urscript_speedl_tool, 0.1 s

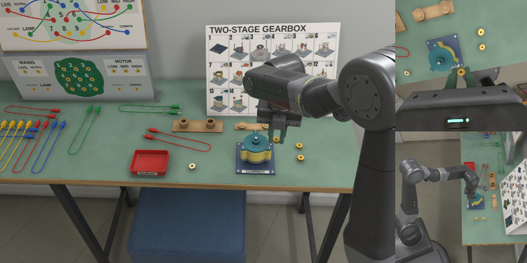R 160 739 681, -1 100 0, 98 1 -22, 18. Base. Camera 861, -6 71 70, 100 8 0

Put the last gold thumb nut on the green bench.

speedl(in_tool([0.015, 0.127, 0.046, -0.05, 0.06, 2.18]), a=5)
rq_move(255)
set_base([0.000, 0.000, 0.00])
